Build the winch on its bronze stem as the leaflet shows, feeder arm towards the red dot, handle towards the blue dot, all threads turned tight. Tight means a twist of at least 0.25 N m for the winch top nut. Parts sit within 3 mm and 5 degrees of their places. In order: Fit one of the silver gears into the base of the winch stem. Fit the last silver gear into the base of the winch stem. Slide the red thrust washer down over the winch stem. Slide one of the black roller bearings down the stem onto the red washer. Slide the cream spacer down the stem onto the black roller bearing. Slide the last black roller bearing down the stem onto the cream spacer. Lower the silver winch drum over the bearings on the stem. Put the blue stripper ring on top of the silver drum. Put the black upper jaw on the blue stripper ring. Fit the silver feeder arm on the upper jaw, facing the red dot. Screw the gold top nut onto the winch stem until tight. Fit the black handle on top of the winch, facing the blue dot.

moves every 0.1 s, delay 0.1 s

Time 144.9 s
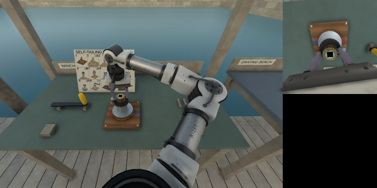C543 R472606357500600500404500473056e552564317

R500500500500464500500
hold
hold
R500500500500500500500
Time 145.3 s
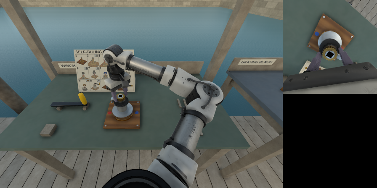C543 R472606357500600500430500428056e551567318

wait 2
R500500500500502500460
R500500500500503500460
R500500500500504500460
R500500500500505500500
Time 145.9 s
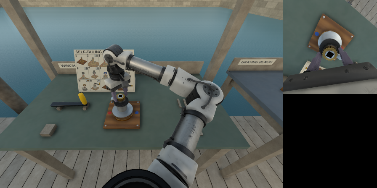C543 R472606357500600500429500430056e551567318

R500500500500508500460
R500500500500515500490
R500500500500531500490
R500500500500548500490
